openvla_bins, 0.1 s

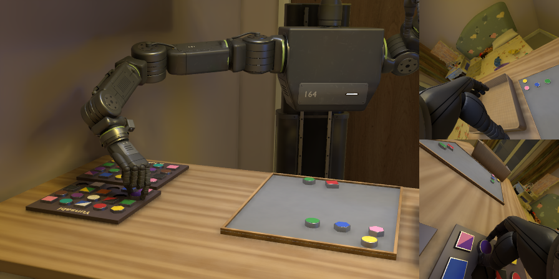R -161 118 1215, -1 97 23, 76 16 -63, 15, tips 13 20 104, 13 58 106, 5 37 56, -8 35 49, -18 34 45. L 422 -216 1125, -1 97 23, -5 -23 97, 81, tips 13 10 103, 18 -89 104, 3 -90 105, -11 -90 102, -24 -88 86. Base. Camera 415, 1 -97 -23

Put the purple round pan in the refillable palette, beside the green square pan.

128 128 128 128 128 128 45 128 126 128 128 130 128 128 128 128 128 128 128 128 128 128 128 128 128 128 128 128 255 128 128 128 128 128 128 128 128 128 128 128 128 128 128 128 128 128 128
